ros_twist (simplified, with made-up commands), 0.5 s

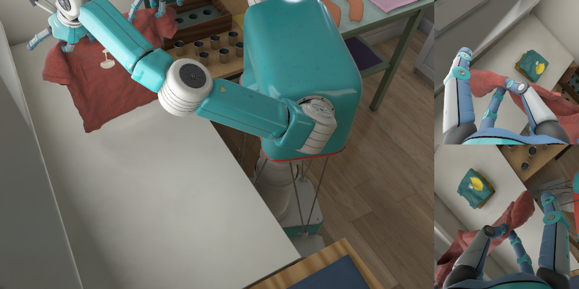R 393 -129 1169, 11 -22 -97, -43 87 -25, 0, tips 0 -5 124, 75 0 122, 0 8 124, -75 0 122. L 627 -9 1174, 42 -38 -82, 26 -82 51, 0, tips 0 5 125, 76 0 122, 0 -8 125, -76 0 122. Base. Camera 346 837 1799, -8 -61 -79, -99 12 1

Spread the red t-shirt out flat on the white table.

right_twist: {linear: {x: 0.003, y: 0.000, z: -0.001}, angular: {x: 0.00, y: 0.00, z: 0.00}}
right_gripper: {position: 0.000}
right_thumb: {thumb_x: 0.000, thumb_y: 0.000, thumb_z: 0.000}
right_index: {index_x: 0.000, index_y: 0.000, index_z: 0.000}
right_middle: {middle_x: 0.000, middle_y: 0.000, middle_z: 0.000}
right_ring: {ring_x: 0.000, ring_y: 0.000, ring_z: 0.000}
left_twist: {linear: {x: 0.004, y: 0.001, z: -0.002}, angular: {x: 0.00, y: 0.00, z: 0.00}}
left_gripper: {position: 0.000}
left_thumb: {thumb_x: 0.000, thumb_y: 0.000, thumb_z: 0.000}
left_index: {index_x: 0.000, index_y: 0.000, index_z: 0.000}
left_middle: {middle_x: 0.000, middle_y: 0.000, middle_z: 0.000}
left_ring: {ring_x: 0.000, ring_y: 0.000, ring_z: 0.000}
cmd_vel: {linear: {x: 0.002, y: 0.011}, angular: {z: -0.210}}
